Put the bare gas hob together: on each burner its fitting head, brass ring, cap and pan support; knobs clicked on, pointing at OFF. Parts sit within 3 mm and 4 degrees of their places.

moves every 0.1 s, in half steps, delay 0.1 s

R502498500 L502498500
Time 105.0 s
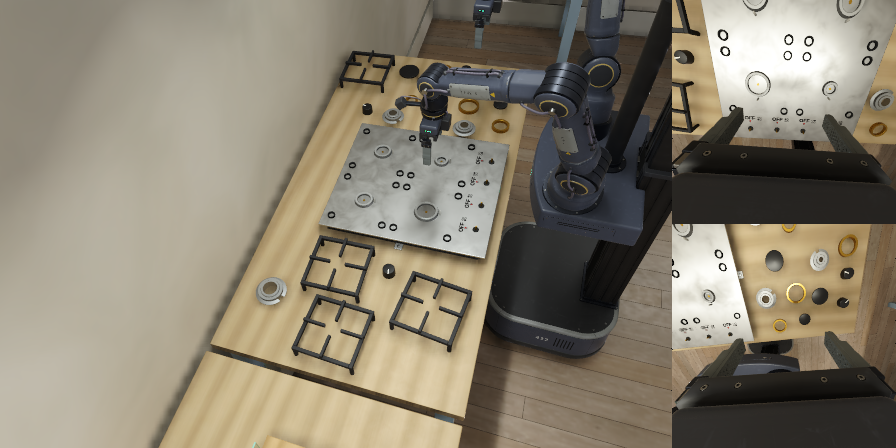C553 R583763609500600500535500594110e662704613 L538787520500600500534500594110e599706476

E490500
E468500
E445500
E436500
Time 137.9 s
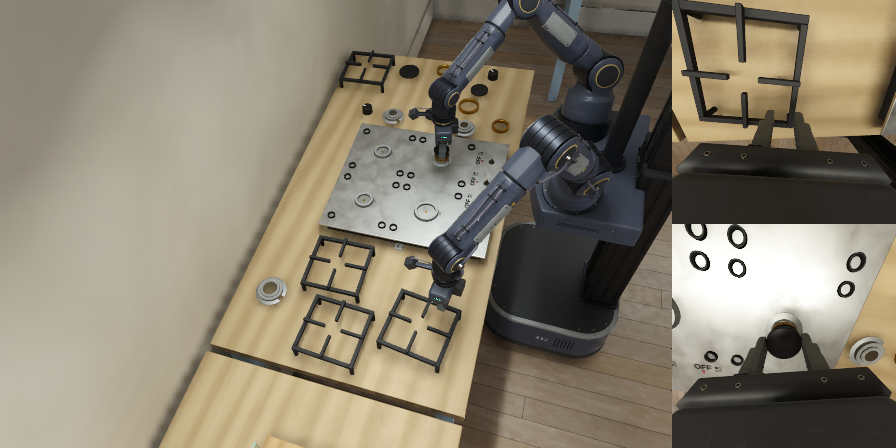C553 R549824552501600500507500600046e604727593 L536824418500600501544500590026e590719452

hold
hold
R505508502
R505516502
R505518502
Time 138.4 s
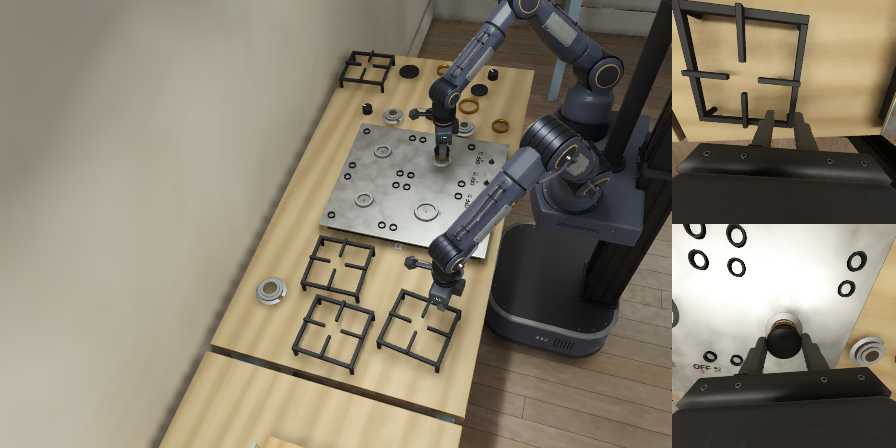C553 R550825552501600500506500600046e604727593 L536824418500600501544500590026e590719452

R503514501
R503510501
R503506501500500500517
R503502501
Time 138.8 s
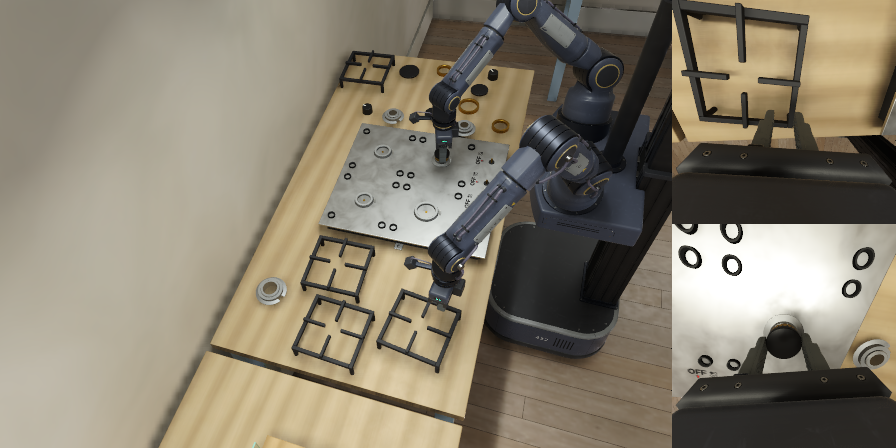C553 R550829552501600500507500600046e602728592 L536824418500600501544500590026e590719452

hold
hold
hold
hold
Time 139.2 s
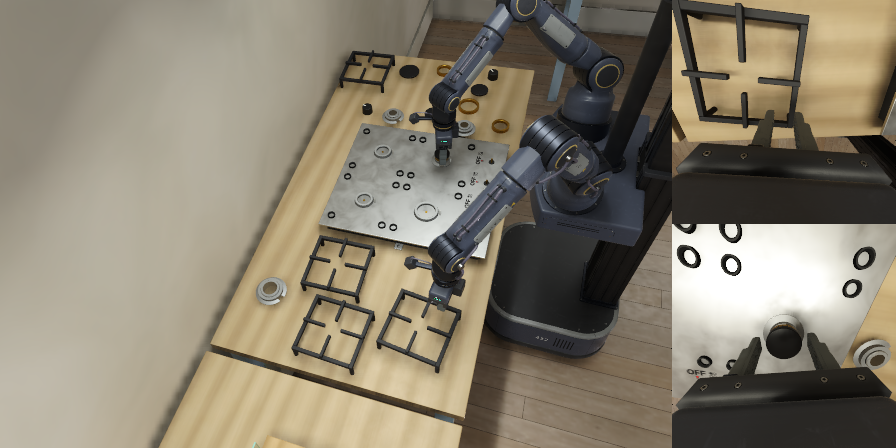C553 R550829552501600500507499600063e602728592 L536824418500600501544500590026e590719452

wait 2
R495474515501502502500 L492498484
R486450533499504504511 L479498465
R472452557500506506500 L473498456
R459466581500508506500 L471498455498502501500
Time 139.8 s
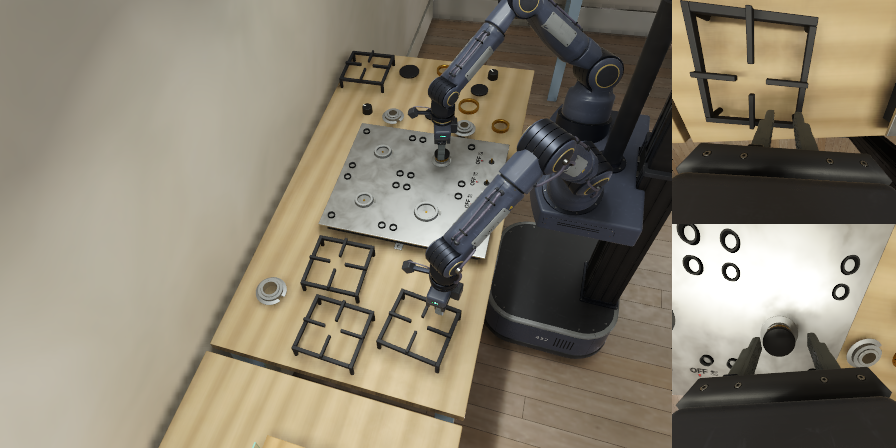C553 R548824555499600500508500600063e604726594 L534824414500600500544500590026e588721450

R453482594500510506500 L475498460
R449490600501512508500 L479498467
R449496600502510510500 L489498481
R449498600502510510500 L496498495500500500500
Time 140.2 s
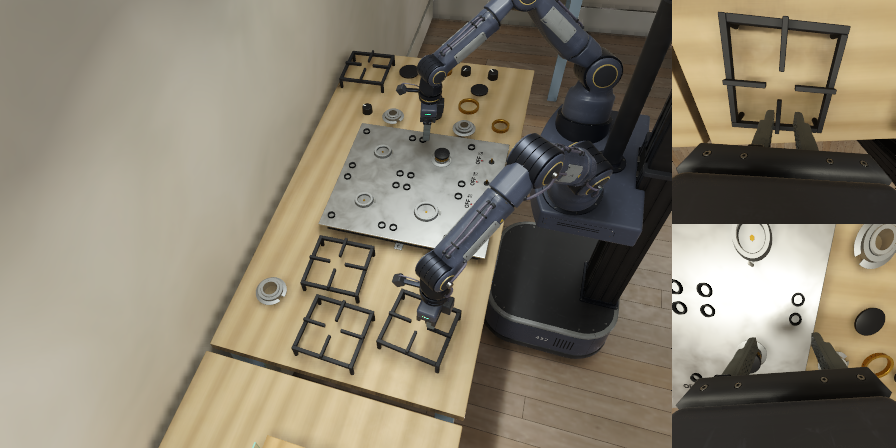C553 R538819574494600501515500599074e606726602 L528824406500600500545500589026e583727447

R450500601503510509500
R450504601503510508500
R451510599501510508500
R451518599502512510500e481544535
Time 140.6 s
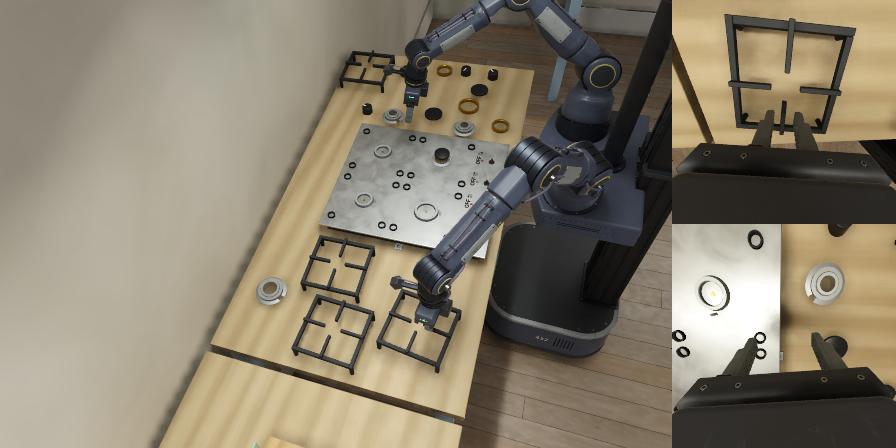C553 R526819595488599503522500597074e605731609 L527824405500600500545500589026e583728446

R457526586503510509500
R463538573503508508500
R475544549503506508500
R487544528502506506500
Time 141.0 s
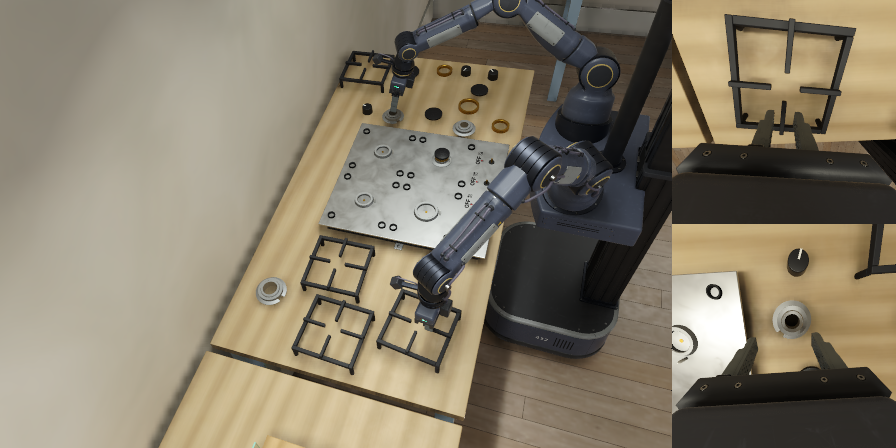C553 R516825614483598505529500596074e600740615 L527824405500600500545500589026e583728446

R496526512
R501508504
R503500501
hold
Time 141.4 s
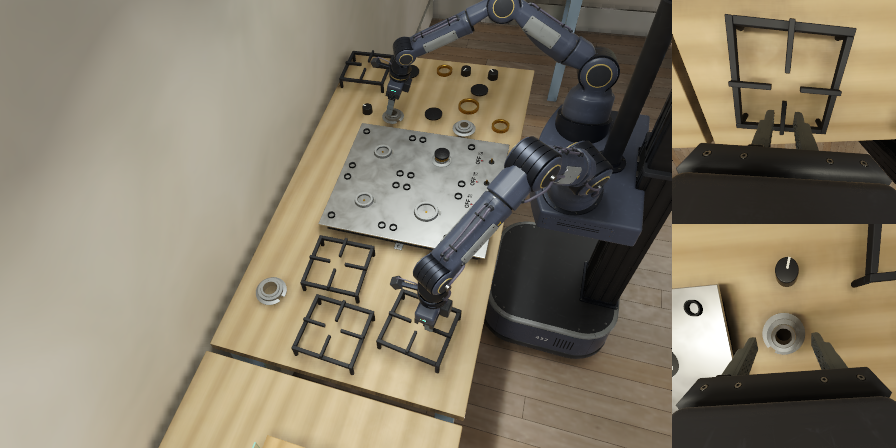C553 R514832618481598507532500595074e599744616 L527824405500600500545500589026e583728446

L503500501
L503516501
L504534501
L504540501
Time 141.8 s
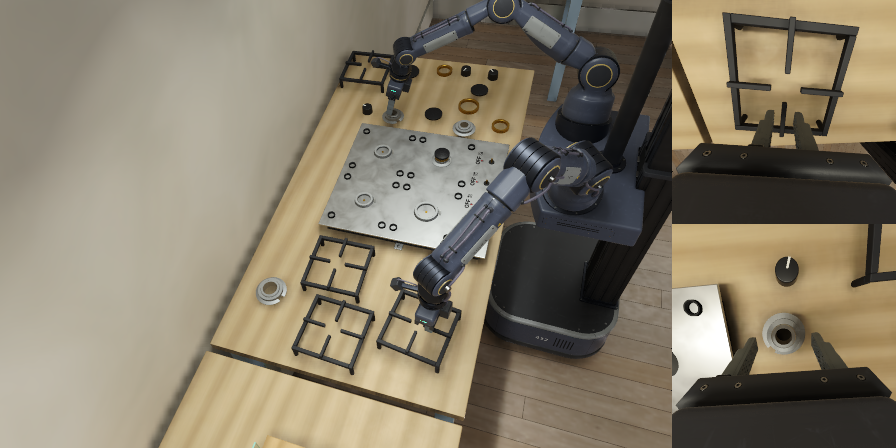C553 R514832618481598507532500595074e598744616 L527827405500600500545500589026e582729446

L503536501
L501524502
L503516501
hold
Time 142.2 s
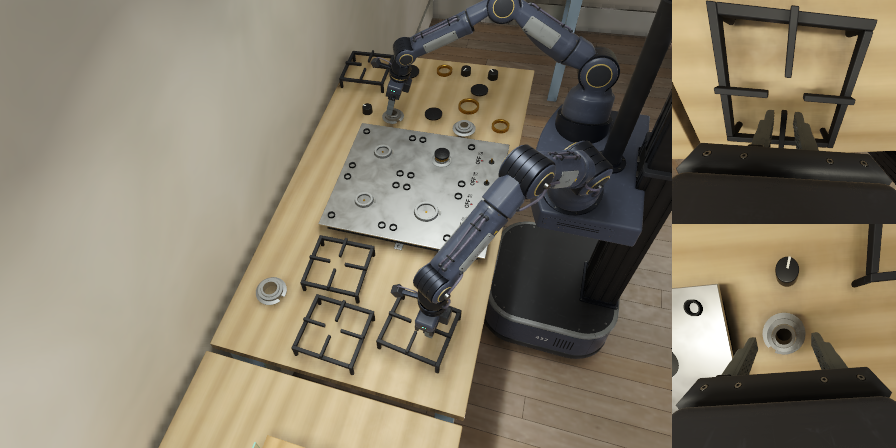C553 R514832618481598507532500595074e598744616 L527834405500600500545500589026e580732445

L503500501
hold
L503498501500500500474
hold
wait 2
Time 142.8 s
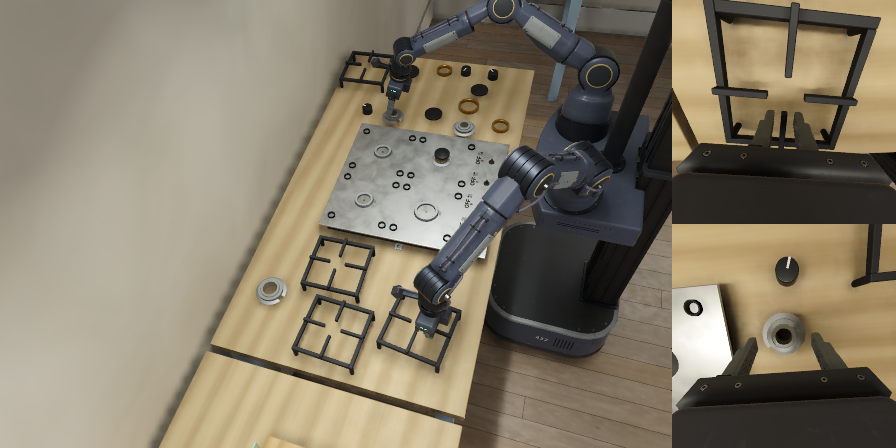C553 R514832618481598507532500595074e598744616 L528835405500600500545500589026e580733444

hold
hold
hold
hold
L504468511
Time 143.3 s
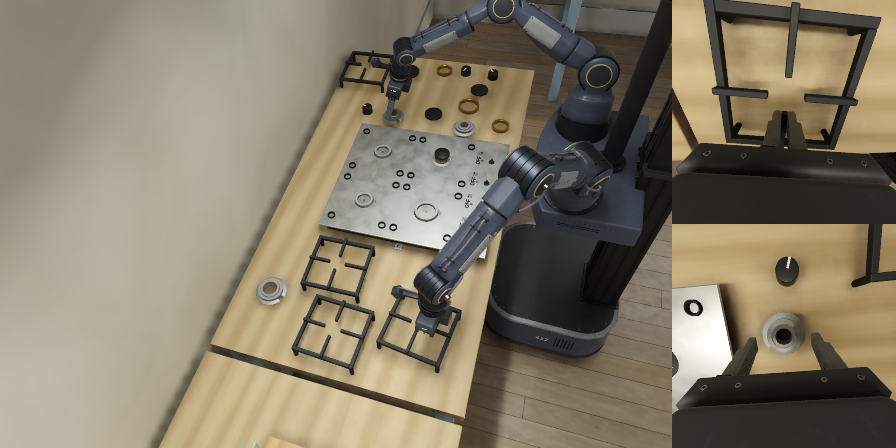C553 R514832618481598507532500595074e598744616 L528835405500600500545500589008e580733444

L507440525
L510422552499498503500
L517424575
L519436593501498502500
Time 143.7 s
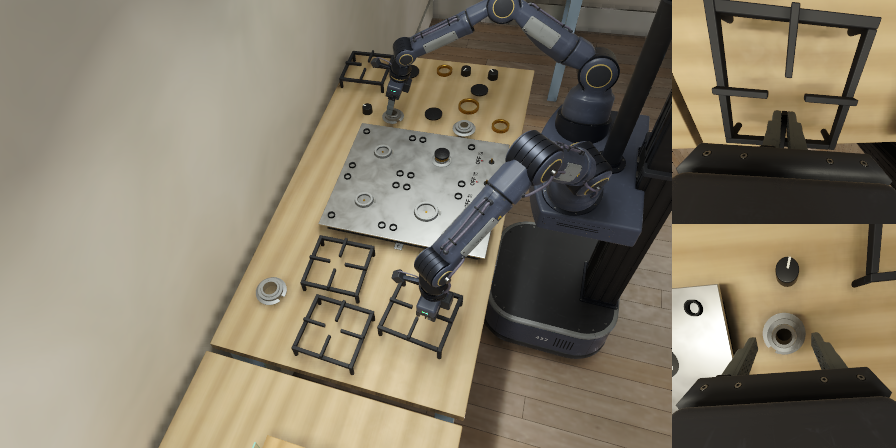C553 R514832618481598507532500595074e599744616 L529824413501600499544500590008e584726449

L521452599503496501500
L523466604
L525472608501498504500
L526476612501498502500
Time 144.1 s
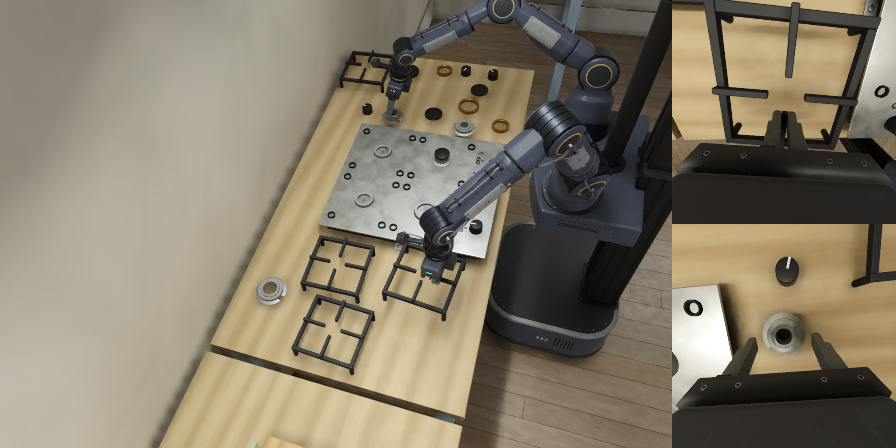C553 R514832618481598507532500595074e599744616 L534816434501600499542500591008e593714457

L524480613503498501500
L523484611503498501500
L523488611501496502500
L525490610
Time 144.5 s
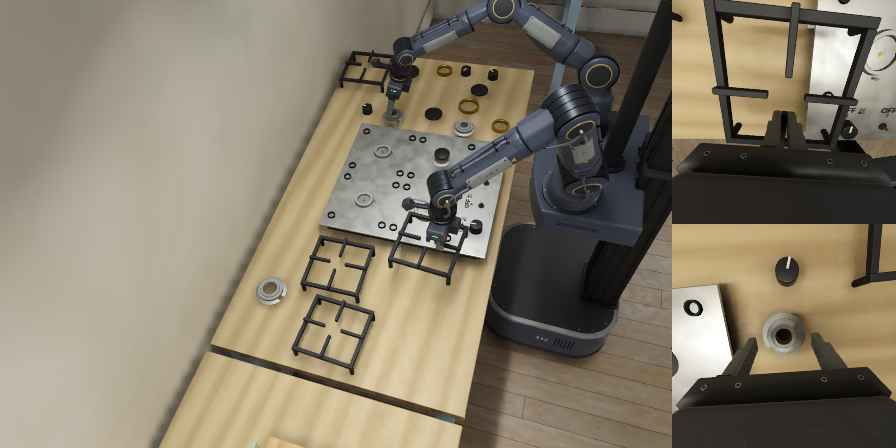C553 R514832618481598507532500595074e598744616 L539813458501600499540501592008e601709462

L525492610503498501500
L525492608
L525494610503498501500
L526494612
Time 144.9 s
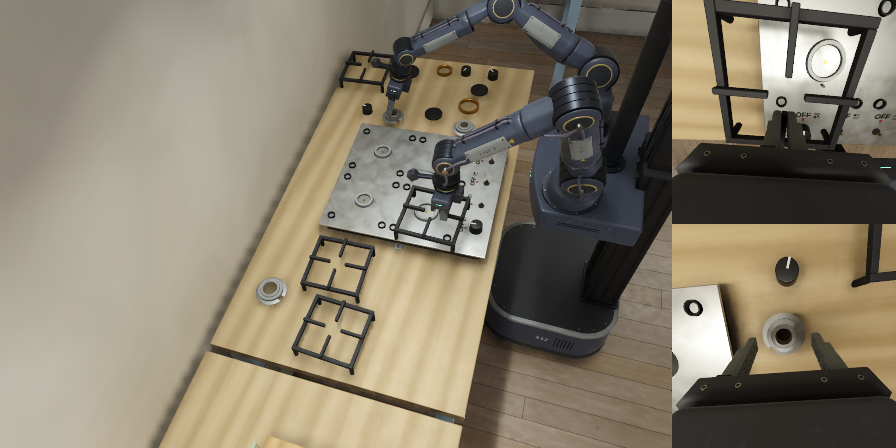C553 R514832618481598507532500595074e598744616 L544813482501600499538500593008e604707465

L524494613501498502500
L523496611501498502500
L525498610503498501500
L525498608503498501500
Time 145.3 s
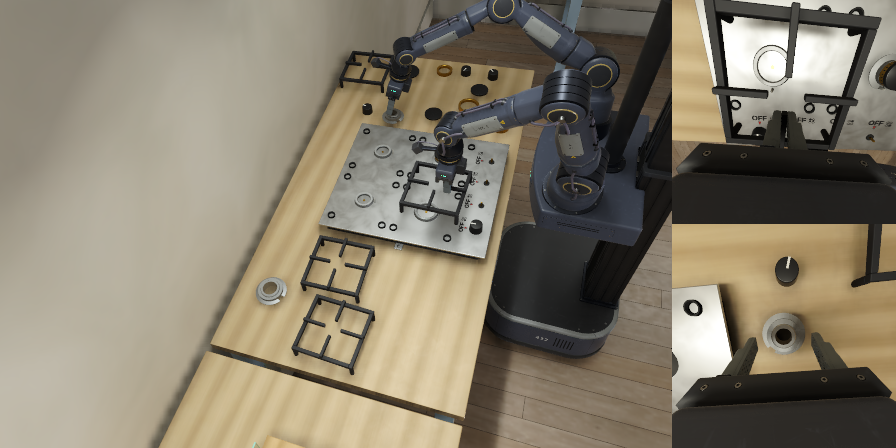C553 R514832618481598507532500595074e598744616 L549813506501600499536501593008e601706471

L526500612501498502500
L524502606501498502500
L523504609503498501500
L521506599503498501500
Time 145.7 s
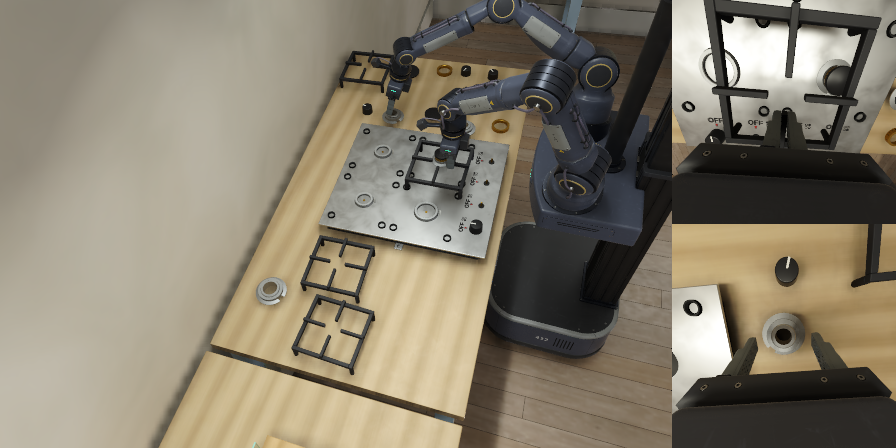C553 R514832618481598507532500595074e599744616 L554815530501600499534501594008e594707481

L520510589501498504500
L516516569501498504500e475516548
L513520546e475516537
L506512521e486510520
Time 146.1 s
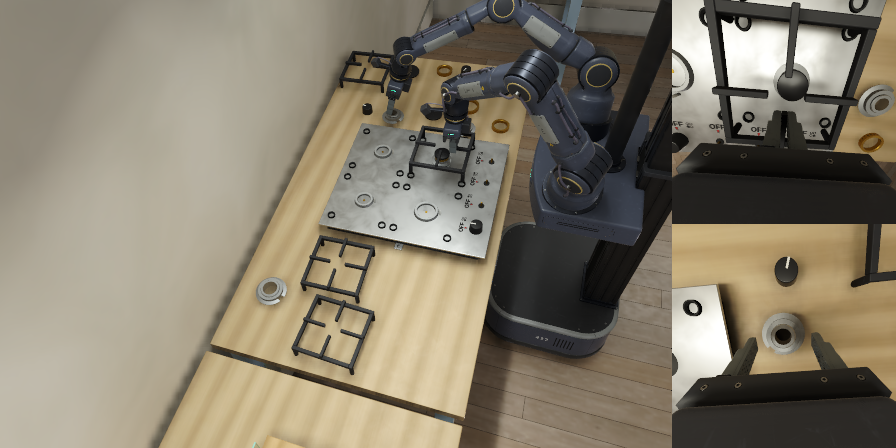C553 R514832618481598507532500595074e599744616 L558819547501600499532501595008e589710494

Le496504508
hold
hold
hold
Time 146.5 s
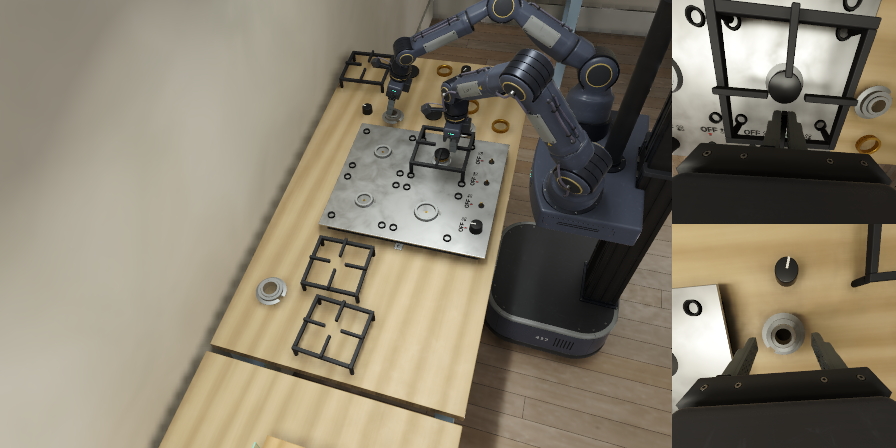C553 R514832618481598507532500595074e599744616 L558820549501600499532500595008e587711496

hold
L499494498
L499494496
hold
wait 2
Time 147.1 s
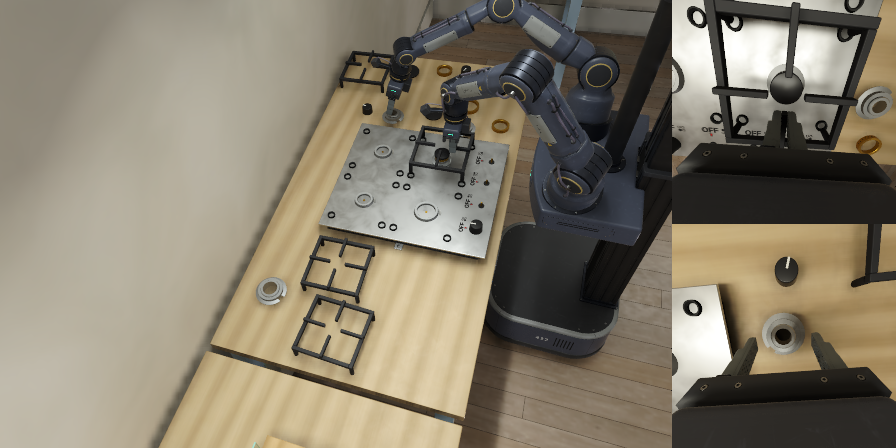C553 R514832618481598507532500595074e598744616 L558821549501600499532500595008e587711496

R500520500 L502502499501498504500
R498538501 L502510499
R498542501 L502512499
R500530500 L501508502
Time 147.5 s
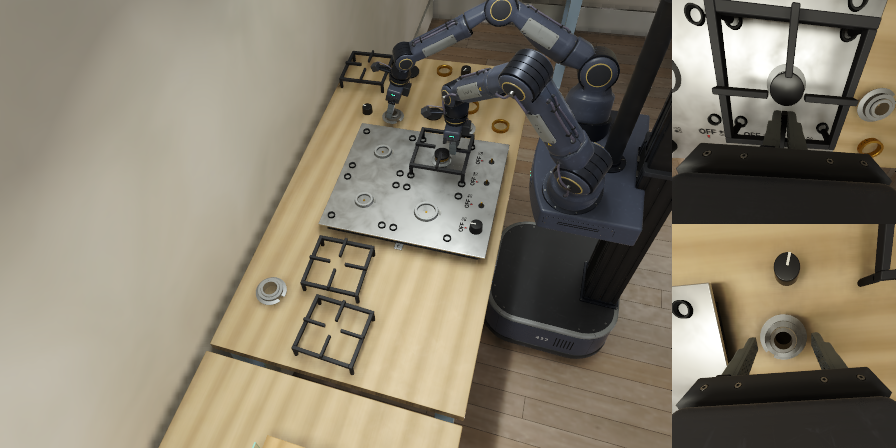C553 R514837618481598507532500595074e597746616 L558823549500600500531500595008e586712497

R504522499 L502506499
R504516499 L502502499
L502498499
R501500497
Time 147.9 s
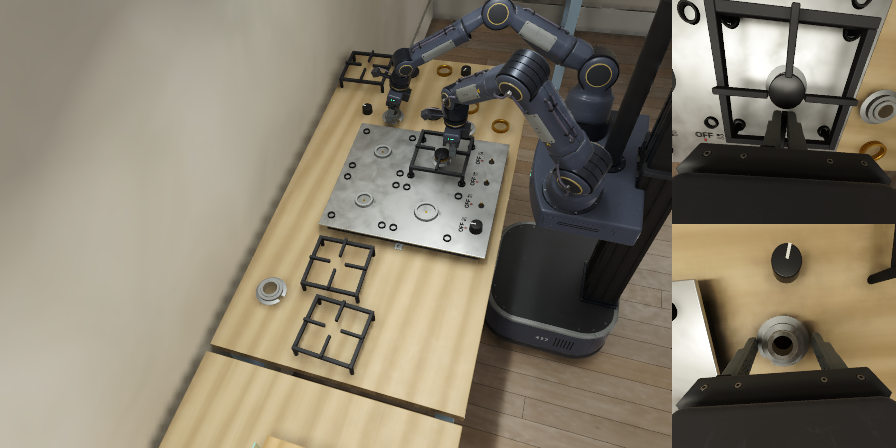C553 R514842618481598507532500595074e596749616 L558825549500600500531500595008e585713498

hold
R502498499501500502468 L502500499500500500518
R502498499
hold
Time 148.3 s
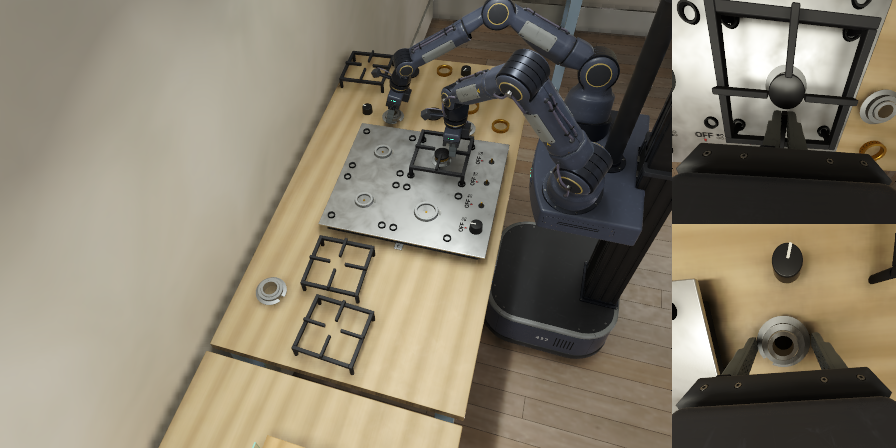C553 R514842618480598507532500595073e596749616 L558825549500600500531500595008e585713498

hold
hold
hold
hold
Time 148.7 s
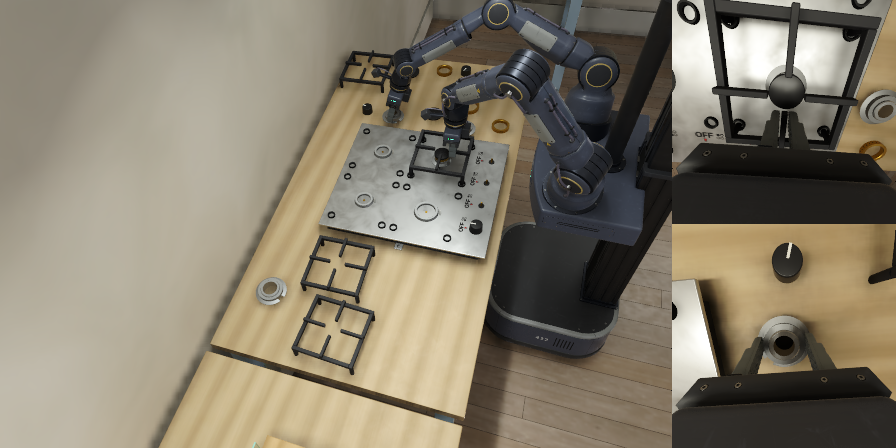C553 R514842618480598507532500595056e596749616 L558825549500600500531500595019e585713498

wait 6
R501498497
hold
hold
R502498499
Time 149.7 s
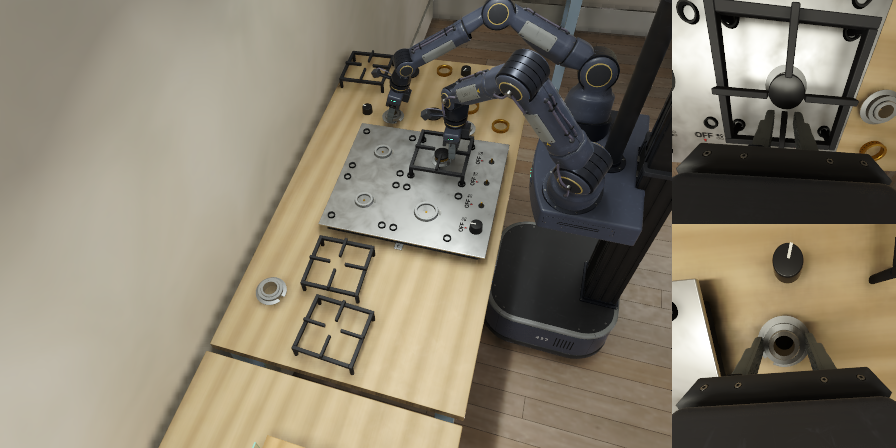C553 R514842618480598507532500595056e596749616 L558825549500600500531500595026e585713498

R502494499 L500494500
R501470496500496500500 L495472493
R500444489500490500500 L488450483
R497424474500480500500 L465452457501500502500
R493420458500472500500 L444468433501500504500
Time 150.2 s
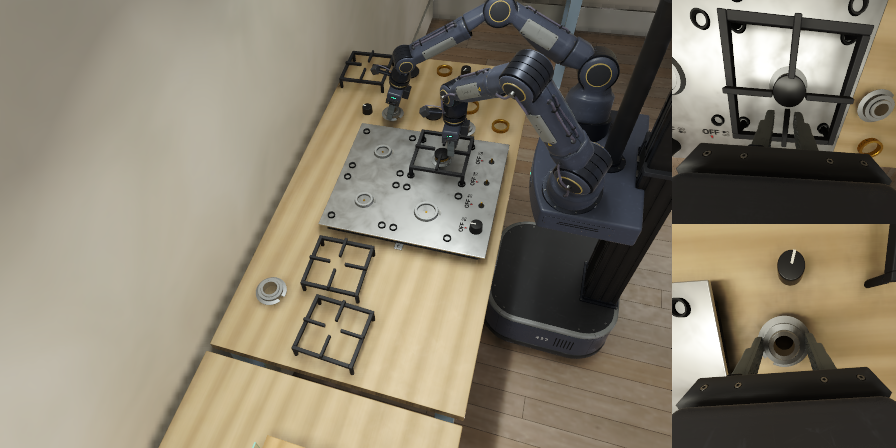C553 R513837617480598506529500596056e597746616 L556820547500600500531500595026e587711495

R487432435500468500500 L431484421502500506500
R484448416500464500500 L425488417502500506500
R481470407500464500500 L425492417502500506500
R479484401500464500500 L425494417502500506500
